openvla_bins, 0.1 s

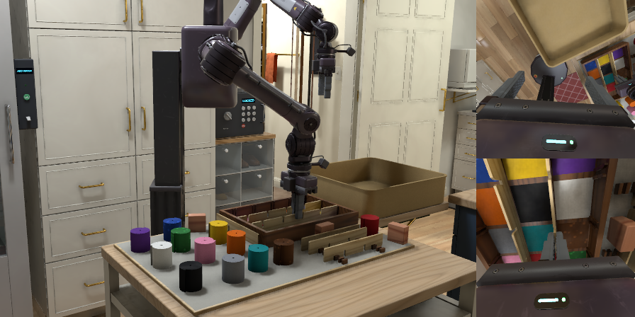R 172 162 1518, -2 98 21, 56 18 -81, 3. L 299 -226 1811, -1 98 21, 2 21 -98, 110. Base. Camera 523, 1 -98 -21

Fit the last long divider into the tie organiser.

128 129 128 128 128 128 0 128 128 128 128 128 128 255 128 128 128
